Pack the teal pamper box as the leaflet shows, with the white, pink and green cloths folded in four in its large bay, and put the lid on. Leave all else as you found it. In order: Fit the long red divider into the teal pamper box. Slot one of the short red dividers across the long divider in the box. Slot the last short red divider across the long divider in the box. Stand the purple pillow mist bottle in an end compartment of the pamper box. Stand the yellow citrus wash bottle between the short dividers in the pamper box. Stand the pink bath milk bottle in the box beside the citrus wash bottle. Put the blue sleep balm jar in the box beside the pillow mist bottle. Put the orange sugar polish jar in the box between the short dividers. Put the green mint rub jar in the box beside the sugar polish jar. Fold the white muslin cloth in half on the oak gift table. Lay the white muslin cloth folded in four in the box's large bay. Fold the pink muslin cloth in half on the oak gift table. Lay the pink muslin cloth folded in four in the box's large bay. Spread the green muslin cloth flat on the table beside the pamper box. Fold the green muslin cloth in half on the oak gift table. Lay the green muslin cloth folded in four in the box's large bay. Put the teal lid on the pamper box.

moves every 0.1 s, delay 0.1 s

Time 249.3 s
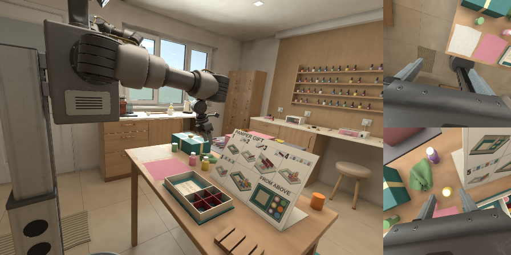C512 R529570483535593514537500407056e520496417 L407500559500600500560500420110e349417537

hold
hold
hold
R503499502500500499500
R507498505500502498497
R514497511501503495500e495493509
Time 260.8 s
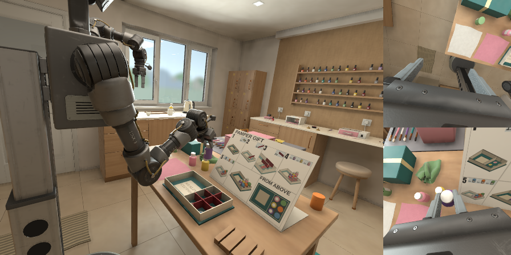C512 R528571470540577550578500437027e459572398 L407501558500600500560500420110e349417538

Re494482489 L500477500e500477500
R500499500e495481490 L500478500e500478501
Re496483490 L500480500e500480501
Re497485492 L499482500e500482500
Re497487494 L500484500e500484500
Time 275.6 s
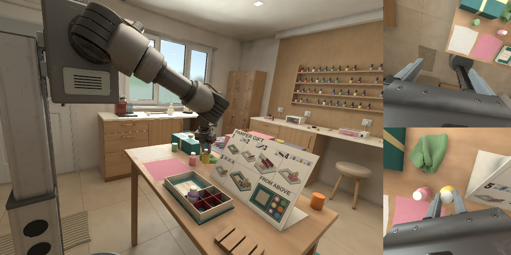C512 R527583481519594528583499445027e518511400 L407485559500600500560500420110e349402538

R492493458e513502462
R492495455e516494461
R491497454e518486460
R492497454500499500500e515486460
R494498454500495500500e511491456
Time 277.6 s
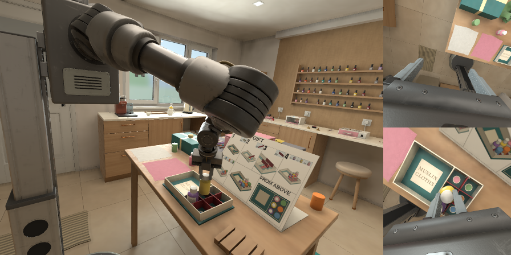C512 R520586410506594534598500482027e519502327 L408485559500600500560500420110e349403538

hold
hold
R500500500
R500502501
R499505501500500501500
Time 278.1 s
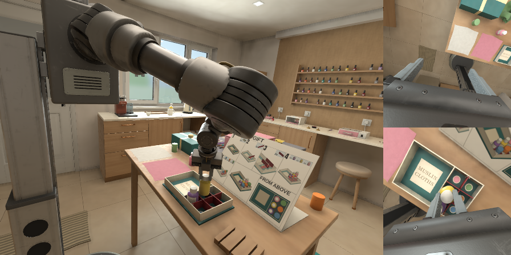C512 R520586410506594534598500482027e519502327 L408485559500600500560500420110e349403538

R499509500
R499513500
R499515500
R500516500
R500514500
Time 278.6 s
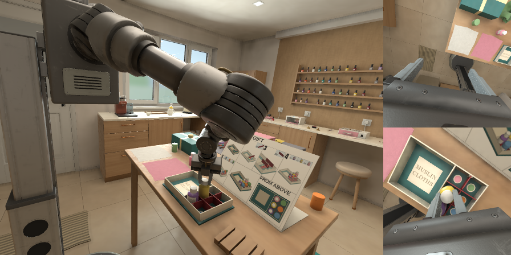C512 R519593410506594534598501482027e518506328 L408484559500600500560500420110e349403538

R500512499
R500507499
R500503500
hold
hold
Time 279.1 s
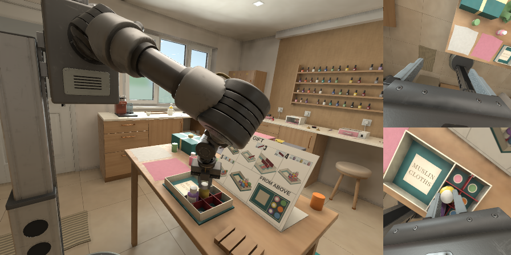C512 R519596410506594534598500482027e518507329 L407485559500600500560500420110e349402538

hold
R500501500500500500515
hold
hold
hold
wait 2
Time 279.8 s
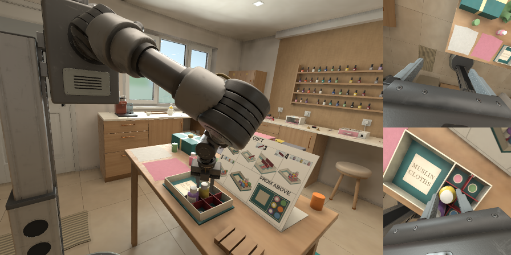C512 R519596410506594534598500482042e518507329 L407485559500600500560500420110e349403538

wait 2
R499496500
R500492500
R500484500
R500478501
R499476508
R497479517
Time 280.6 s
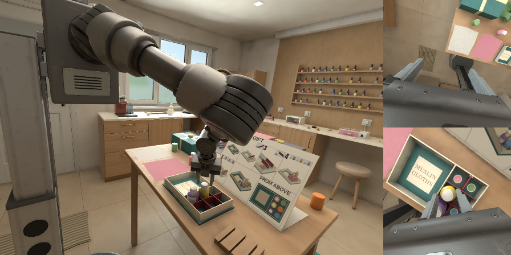C512 R519589411506594534598500482042e519504328 L408485559500600500560500420110e349403538

R495487531
R494495542499500501503
R493499548
R493499551500500500500
R493500549
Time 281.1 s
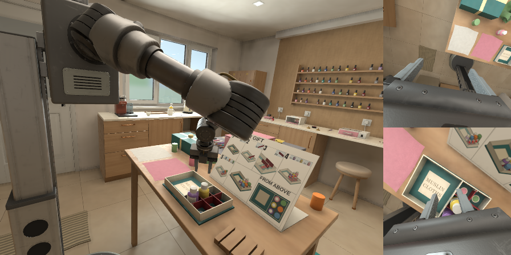C512 R517585429505594533598501482045e524509348 L408485559500600500560500420110e349402538

R493500549
R493500549e502504552
R493500549e499503552
R493500550
R493500550500500500503
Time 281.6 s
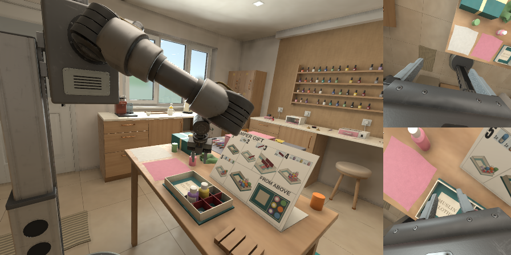C512 R514585453505594534598501482045e524512373 L408484559500600500560500420110e349402538

R493499549
R493499549
R493499548
R493500548
R493501548
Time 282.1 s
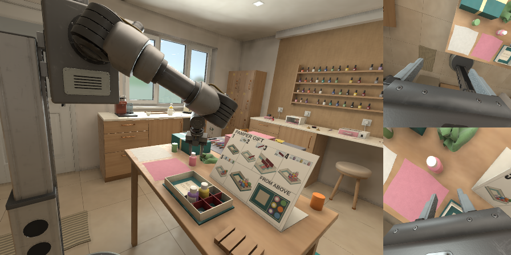C512 R511585478505594533598501482048e519512397 L408485559500600500560500420110e349402538

R494503546
R495511537
R497519527
R499524515
R500524507e490506509
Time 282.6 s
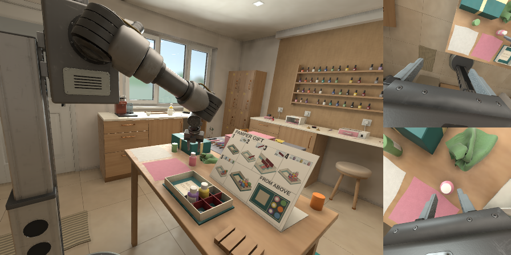C512 R509590497505594533598501482048e510513414 L407485559500600500560500420110e349402538

R500519503
R501512502
R500506501
hold
hold
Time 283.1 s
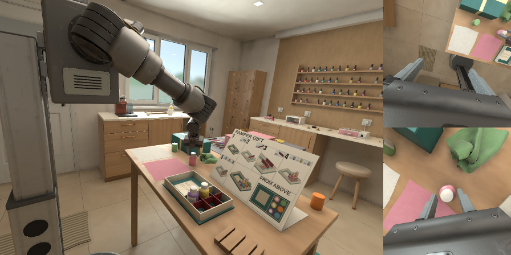C512 R509597498505594534598501482048e508515415 L408485559500600500560500420110e349402538

hold
R500500499500500500494
hold
R500500500500500500494
R500500500500500500494
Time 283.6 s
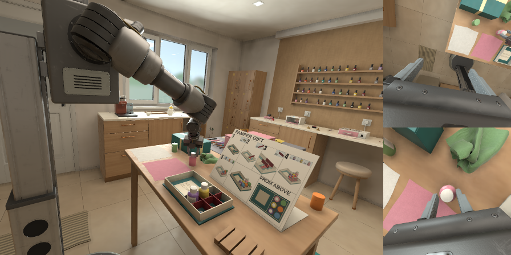C512 R509597498505594534598501482039e508515415 L408485559500600500560500420110e349402538

R500500500500500500494
R500500500500500500494
R500500500500500500494
R500499500500500500494
R500499500500500500494
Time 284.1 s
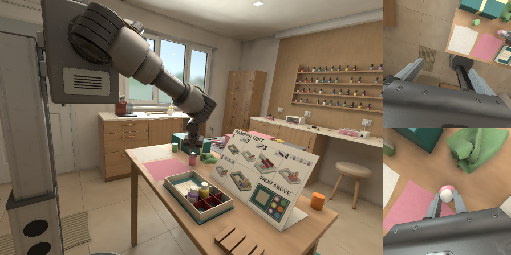C512 R509597498505594534598501482028e508515415 L408485559500600500560500420110e349402538

hold
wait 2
R500495499
R500490499
R500480500
R500473499
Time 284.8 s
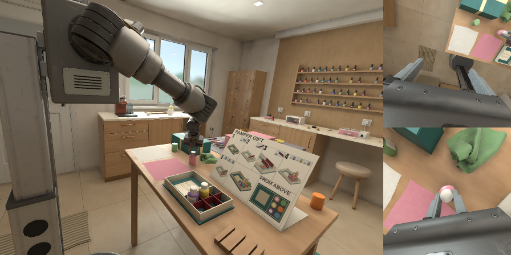C512 R509594498505594534598501482027e509513415 L408485559500600500560500420110e349402538

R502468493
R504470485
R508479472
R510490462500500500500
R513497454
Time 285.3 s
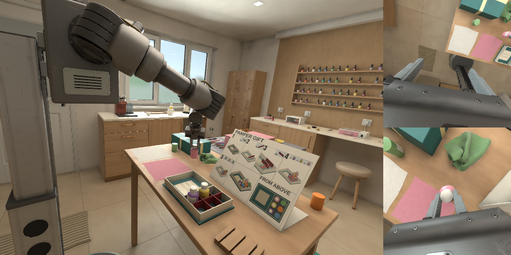C512 R511582488506594534598500482027e517510405 L407485559500600500560500420110e349402538

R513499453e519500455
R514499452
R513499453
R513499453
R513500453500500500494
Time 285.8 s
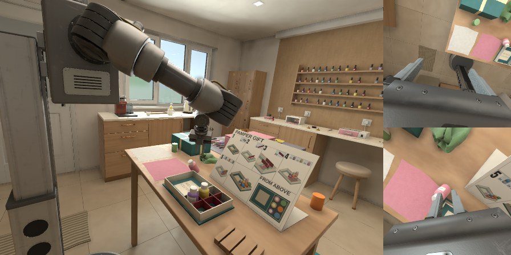C512 R517581465506594534598500482022e524510382 L407485559500600500560500420110e349402538

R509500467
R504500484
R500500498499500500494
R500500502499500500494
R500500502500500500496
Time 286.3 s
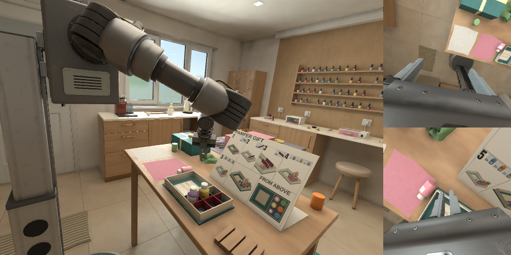C512 R520581456506594533598500482010e525510373 L408485559500600500560500420110e349402538

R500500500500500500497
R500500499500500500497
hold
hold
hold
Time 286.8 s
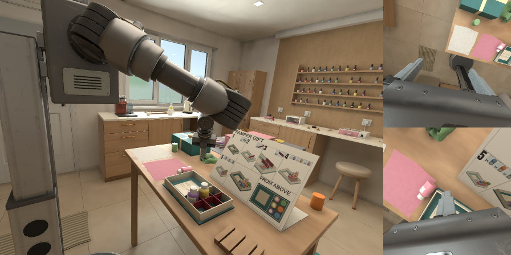C512 R520581456506594534598500482000e525510373 L408484558500600500560500420110e349402538

R498500500499498500500
R497500499499496499507
R495500499498492499500
R492501498496489499510
R490501498495485498500
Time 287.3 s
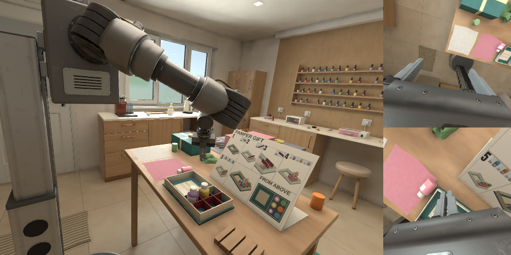C512 R518581456504595531600499492010e526509375 L408484558500600500560500420110e349402538

R488502498494482498506
R487501498494480498500e503488516
R486502497493480498505e505482518
R487501497494481497500e505479519
R487501497494481497505e503482520
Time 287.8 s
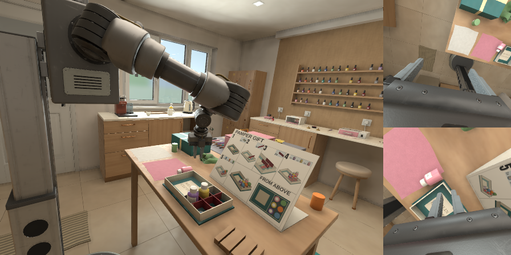C512 R512582455499598522597495524021e527503383 L408485559500600500560500420110e349402538

R487501497494480497500e501485520
R487501497493480498506e500484522
R487501497493480498500e499486522
R487501497493480498505e498486523
R487501497494480498500e497486523
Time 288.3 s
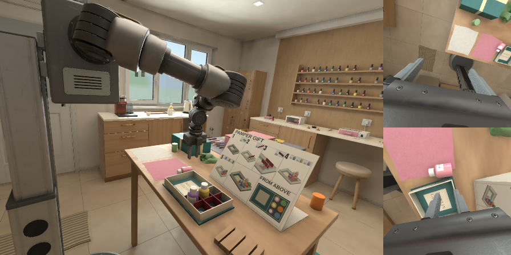C512 R505583454498599510583496556037e527496393 L408485559500600500560500420110e349403538

R488500497494481497505e496482525
R488502497494481497500e494486525
R489503498494481496500e492491525
R490505499495481494500e491489527
R491506500497482491500e489490528
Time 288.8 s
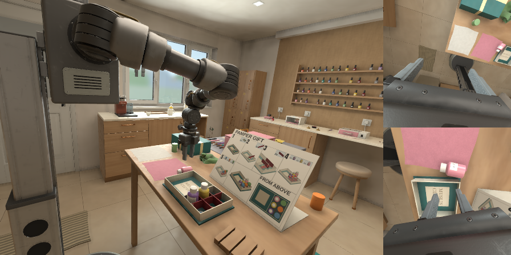C512 R499584453503600500559498581042e524489406 L408485559500600500560500420110e349403538

R492507502499483489500e487495527
R492507502499483488500
R493507502499483488500
R492508503499483488500
R492508503499483488500
